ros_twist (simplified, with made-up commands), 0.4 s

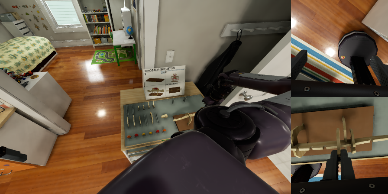R 143 -658 997, 0 0 -100, -50 -87 0, 4. L 420 275 1220, 0 0 -100, 0 -100 0, 110. Base. Head -40 48. Camera 114 -53 1587, 51 -43 -75, -64 -77 0

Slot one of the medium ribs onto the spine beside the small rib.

right_twist: {linear: {x: 0.002, y: 0.003, z: -0.007}, angular: {x: 0.00, y: 0.00, z: 0.00}}
right_gripper: {position: 0.000}
left_twist: {linear: {x: -0.001, y: 0.000, z: 0.000}, angular: {x: 0.00, y: 0.00, z: 0.00}}
left_gripper: {position: 0.110}
cmd_vel: {linear: {x: 0.000, y: 0.000}, angular: {z: 0.000}}
head: {pan: 0.00, tilt: 0.00}
